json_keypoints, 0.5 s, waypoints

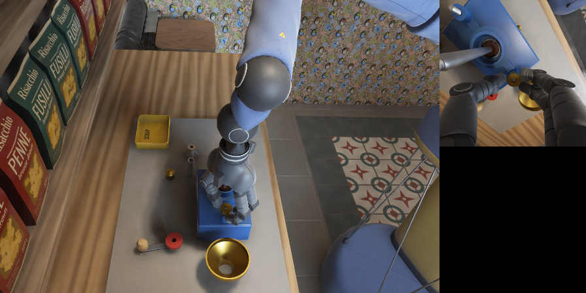R 816 -92 133, 1 0 -100, -50 86 0, 25, tips 0 -24 176, 15 23 177, -15 23 178. Camera 1050 344 843, -29 -63 -72, -93 36 7
{"arm": {"points": [814.9, -92.1, 252.8, 826.8, -110.9, 132.8, 804.3, -72.3, 132.9], "thumb": [0.0, -24.0, 176.4], "index": [15.2, 23.0, 177.2], "middle": [-15.2, 23.1, 177.8]}}

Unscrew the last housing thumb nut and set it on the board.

{"arm": {"points": [814.5, -92.3, 252.5, 817.6, -101.3, 132.4, 812.6, -81.9, 132.5], "thumb": [0.0, 13.3, 156.8], "index": [15.2, -4.6, 165.7], "middle": [-15.2, -6.1, 165.0]}}
